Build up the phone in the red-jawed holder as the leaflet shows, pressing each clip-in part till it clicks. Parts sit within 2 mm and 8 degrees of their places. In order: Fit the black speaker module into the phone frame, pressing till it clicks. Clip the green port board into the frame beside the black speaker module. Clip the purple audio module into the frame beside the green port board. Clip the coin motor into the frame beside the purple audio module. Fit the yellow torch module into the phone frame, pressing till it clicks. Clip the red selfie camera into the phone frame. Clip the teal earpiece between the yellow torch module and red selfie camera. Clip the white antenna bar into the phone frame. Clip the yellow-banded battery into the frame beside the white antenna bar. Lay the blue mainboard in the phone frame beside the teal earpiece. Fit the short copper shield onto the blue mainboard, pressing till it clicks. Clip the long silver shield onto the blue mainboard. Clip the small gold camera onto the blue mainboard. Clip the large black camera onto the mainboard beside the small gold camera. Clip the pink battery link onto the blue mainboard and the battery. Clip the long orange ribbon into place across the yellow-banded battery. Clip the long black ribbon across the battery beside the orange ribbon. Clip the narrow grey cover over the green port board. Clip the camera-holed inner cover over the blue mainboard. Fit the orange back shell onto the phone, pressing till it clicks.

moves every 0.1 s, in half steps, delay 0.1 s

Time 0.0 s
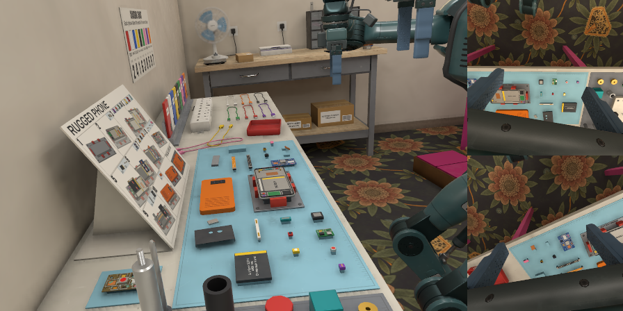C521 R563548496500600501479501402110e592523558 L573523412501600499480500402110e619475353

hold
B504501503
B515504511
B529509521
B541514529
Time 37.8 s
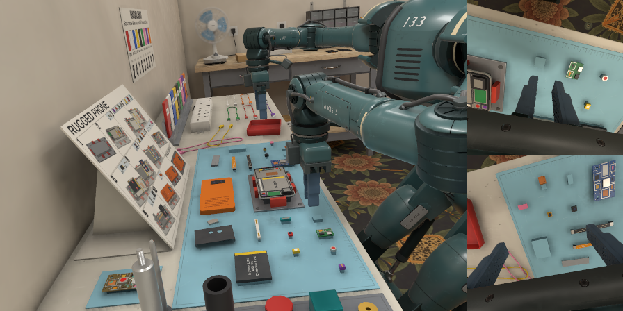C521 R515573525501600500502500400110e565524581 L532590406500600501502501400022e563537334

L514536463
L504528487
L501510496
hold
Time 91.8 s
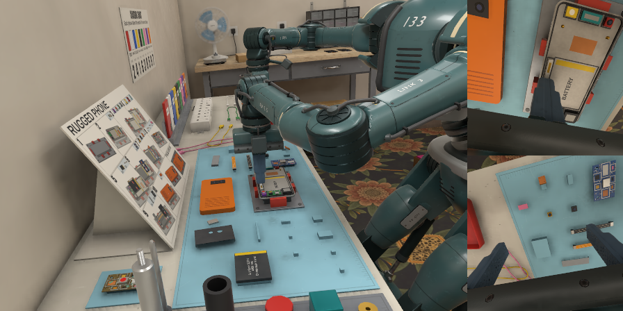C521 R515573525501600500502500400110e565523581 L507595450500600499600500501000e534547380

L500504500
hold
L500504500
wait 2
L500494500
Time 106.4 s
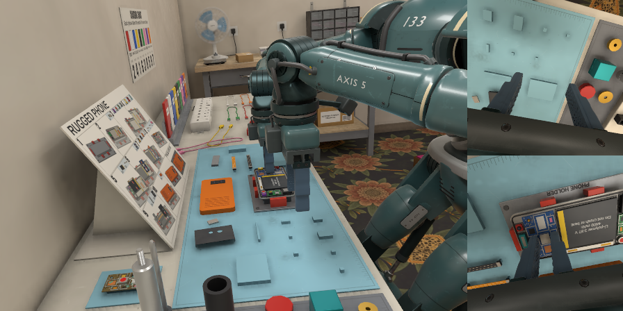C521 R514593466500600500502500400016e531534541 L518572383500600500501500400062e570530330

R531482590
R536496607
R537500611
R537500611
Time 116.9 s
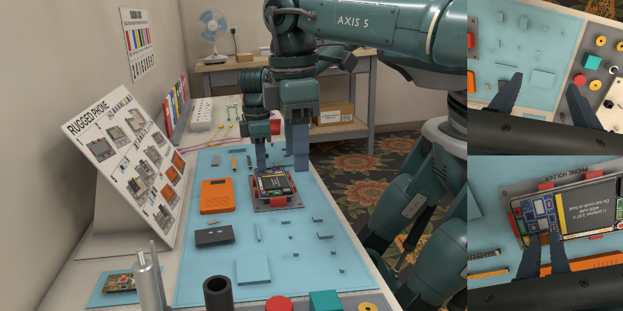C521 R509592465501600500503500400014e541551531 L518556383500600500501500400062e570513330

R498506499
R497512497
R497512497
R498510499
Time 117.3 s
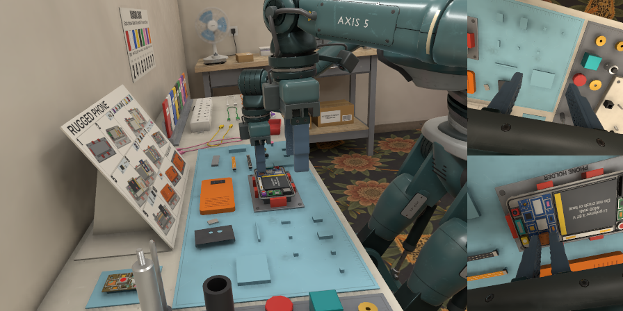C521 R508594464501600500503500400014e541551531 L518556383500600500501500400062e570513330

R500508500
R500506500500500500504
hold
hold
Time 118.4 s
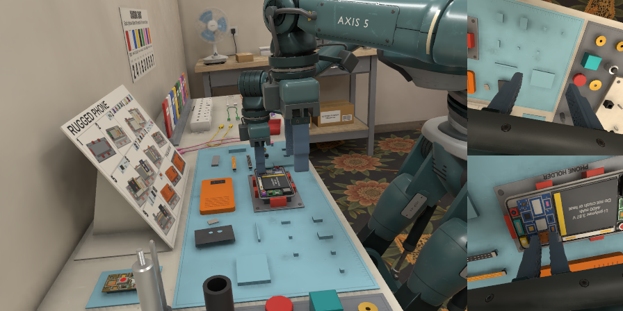C521 R508594464501600500503500400005e541551531 L518556383500600500501500400062e570513330

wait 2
R502502501500502500500
R502504501
R502506501
hold
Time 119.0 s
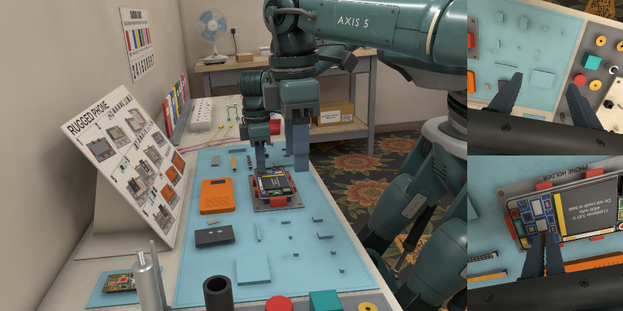C521 R509594464501600500502500400005e541551531 L518556383500600500501500400062e570513330

R500504500
hold
R501504498
hold
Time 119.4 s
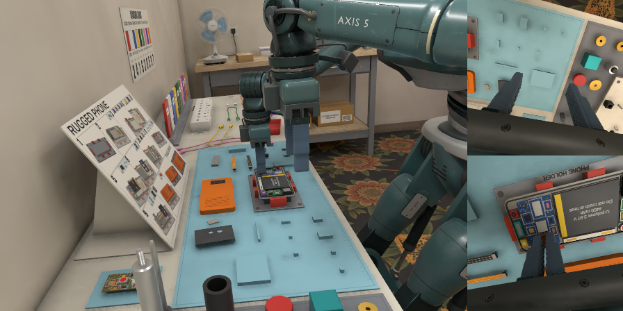C521 R509595464501600500502500400005e541551531 L518556383500600500501500400062e570513330

R500504500
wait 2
R500496500 L494506506500498500500
R501486504 L484514516500496500500
R502472526499500502500e495478534 L465530535500492500500
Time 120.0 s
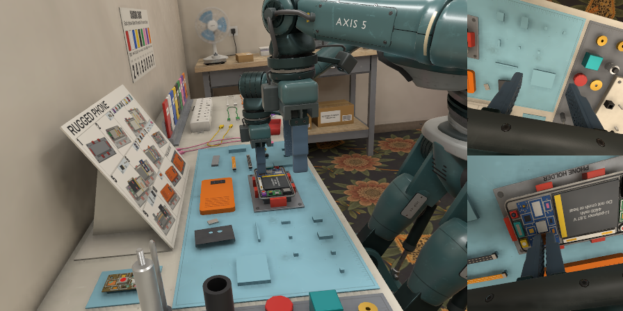C521 R509594465501600500502500400005e541551531 L517558384500600500503500400062e568513331

R505464554499500502535e499468561 L447544552500488500467
R508472585e518476580 L434554565500484500500
R510482602 L430560572500484500500
R512488609 L427562573500484500500
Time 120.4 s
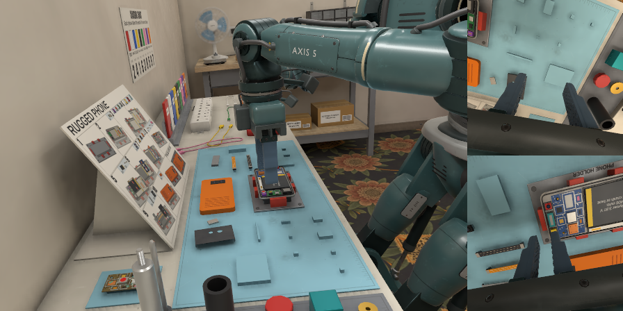C521 R511588481500600500502500400026e545545547 L504569397501600500513500401044e553519342

R513490607 L427562573499482502500
R512490609 L427560573499482502500
R512488609 L427562573499482502500
R512488609 L431568570501482503500
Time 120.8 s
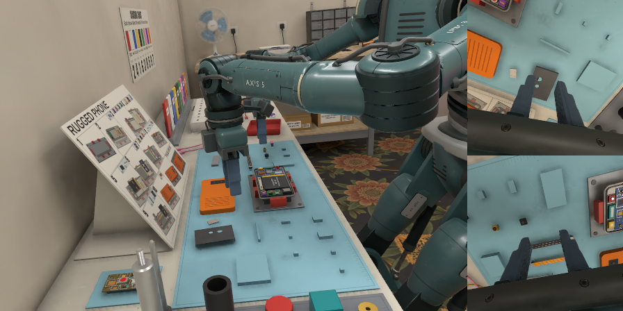C521 R513586505500600500502500400040e556539566 L488582413501600499526499404029e540526361

R510488604 L438572562501484503500
R508490583 L460568537499490502500
R506494557 L485558514499494502500e494518530
R503498528 L497534501
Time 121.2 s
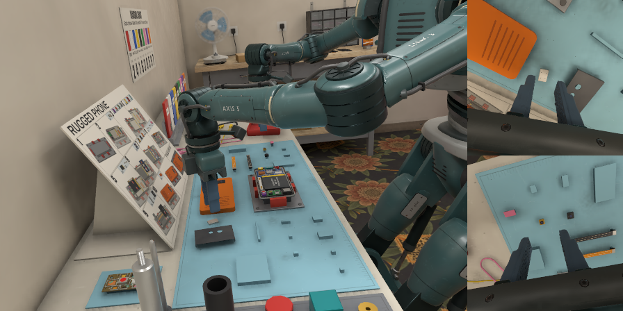C521 R515583523500600499502499400040e567532577 L479597422501600499535499406029e536532375

L498510499
R500500500
R500500500 L500500500
L500502500
L500512500
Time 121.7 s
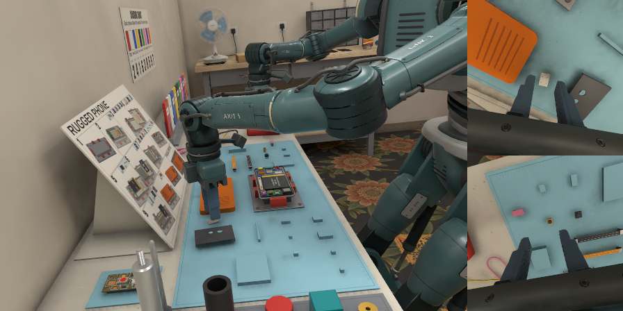C521 R515583525500600500502500400040e568532578 L479598422500600499535499406029e536532375

L497522501
L497522501502500501500
L500514500
L501506498
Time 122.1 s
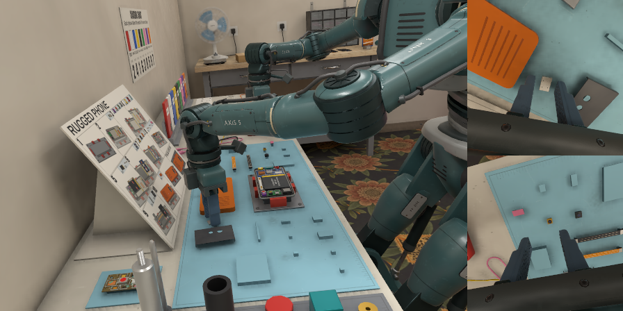C521 R515583525500600500502500400040e568532578 L479602422500600500535500406029e536534376

hold
L498500499500500500483
hold
hold
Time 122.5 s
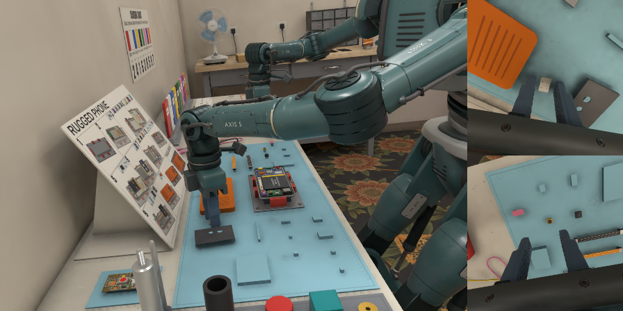C521 R515583525500600500502500400040e568532578 L479602422500600500535500406022e536534376

hold
hold
hold
L500490500
L501476503
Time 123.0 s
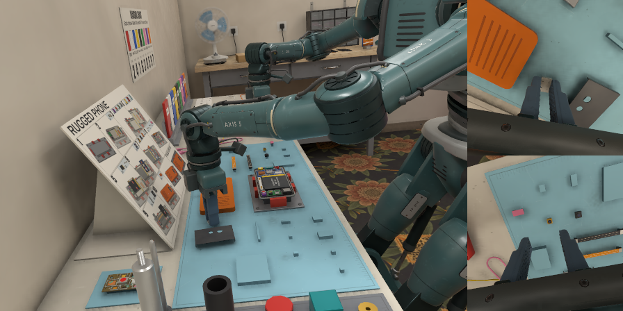C521 R515583525500600500502500400040e568532578 L479602422500600500535500406014e536534375

L510450509500502500500
L522432522500508500500
L545448549500512500500
L569478571498516499500e496494507
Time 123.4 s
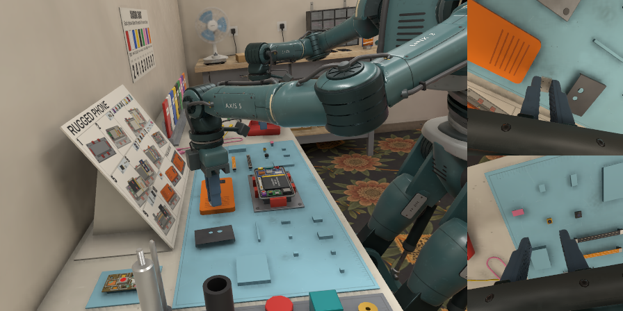C521 R515583524500600500502500400040e568532578 L484590428499600500530501405014e536530373

L580496583498518499500
L581500586501518498500
L581502586501518498500
L580502583500518500500
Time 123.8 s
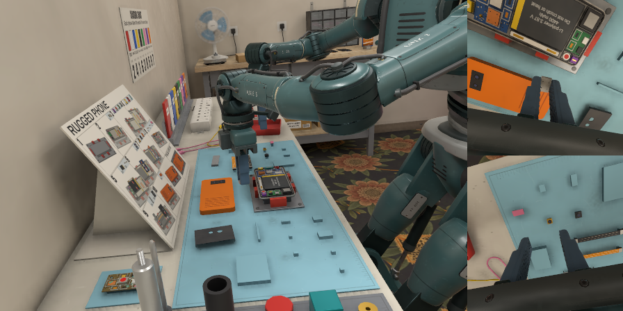C521 R515583525500600500502500400040e568532578 L502590446500600500517500401014e534532379

L582502584500518500500
L579502581501518498500
L560510562501514498500
L536520539500510500500
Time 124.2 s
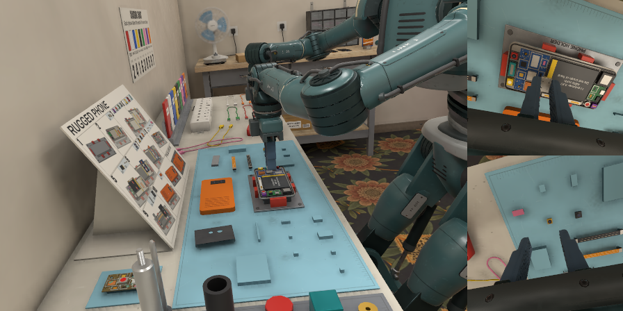C521 R515583525500600500502500400040e568532578 L517591462500600500504500400014e534535389

L517514518
hold
L500500500
hold
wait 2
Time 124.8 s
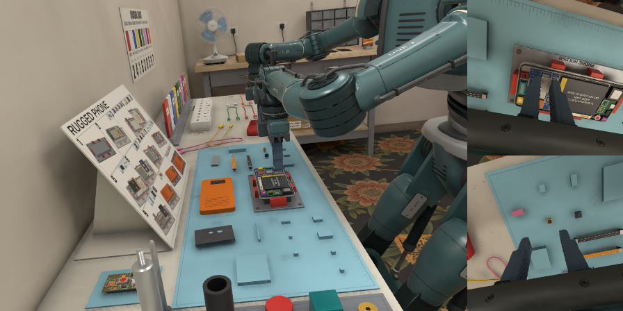C521 R515583525500600500502500400040e568532578 L520592465500600500502500400014e534537391

L500506500e498496499
L500510500
L500510500
L500508500
L500506500
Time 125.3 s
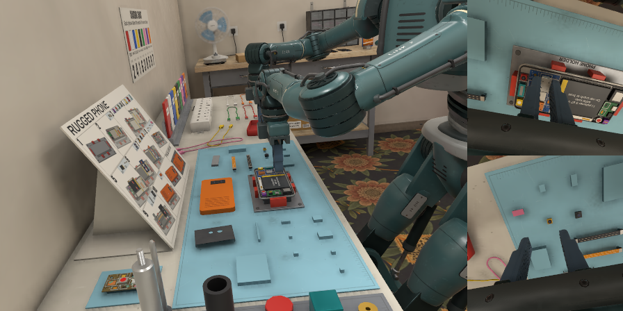C521 R515583525500600500502500400040e568532578 L520594465500600500502500400014e534537391

L500506500500500500504
hold
hold
hold
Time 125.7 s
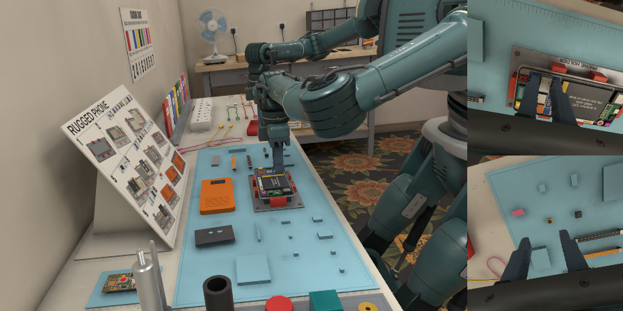C521 R515583525500600500502500400040e568532578 L520595465500600500502500400018e534537391

L500494500
L500488500500500500490
L500490500
hold
hold
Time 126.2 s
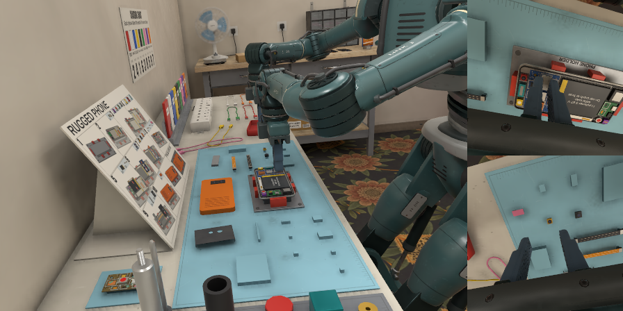C521 R515583525500600500502500400040e568532578 L520594465500600500502500400005e534536391

hold
L500502500
L500504500
L500504500
L500504500
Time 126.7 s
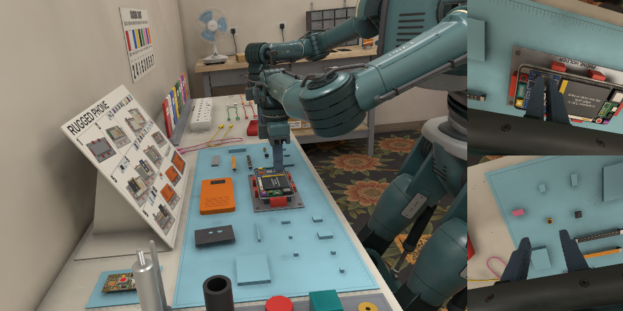C521 R515583525500600500502500400040e568532578 L520594465500600500502500400005e534537391

hold
L499504502
L499504502
L500506500
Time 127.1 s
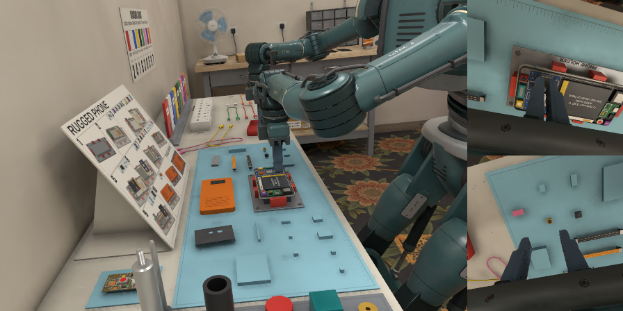C521 R515583525500600500502500400040e568532578 L520595465500600500502500400005e534537391

hold
hold
R500508500500500500485 L500494500
R499518497 L500482494
R498536493 L500468462
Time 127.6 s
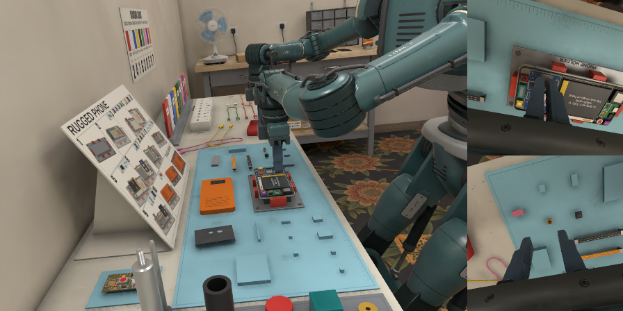C521 R515585524500600500502500400027e568532578 L520593464500600500502500400005e534536391

R497552491500498500500 L499462426500502500535
R497552489 L498466398
R497542491500498500500 L498474386e525476392
R497522495 L498478379e534470391
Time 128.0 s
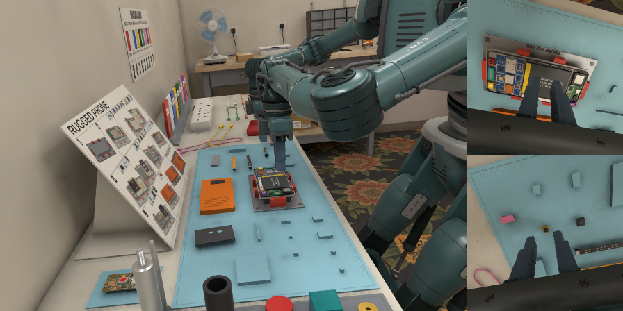C521 R515595522501600500503500400025e568536576 L519586448500600500501500400021e535534377

L500480380
R500500500 L500480380
L498478379
L498478379
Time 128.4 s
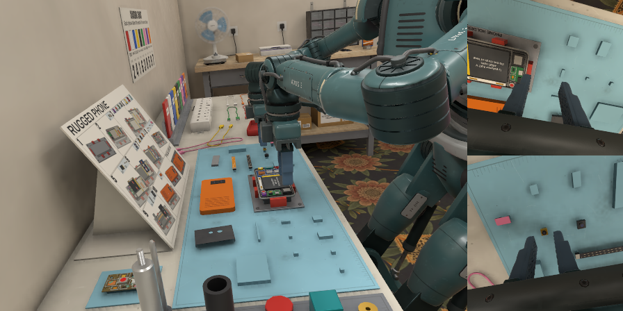C521 R515596522501600500503500400025e567537575 L519581418500600500501500400040e549526349

L498478379
L500480380
L498480384
L500484405
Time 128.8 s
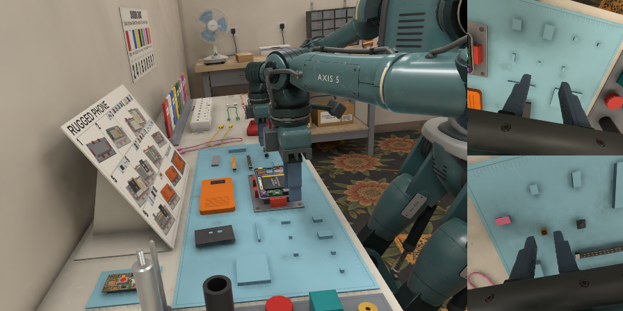C521 R515596522501600500503499400025e567537575 L519576392500600500501500400040e565521333

L500488430
L499494464
hold
hold
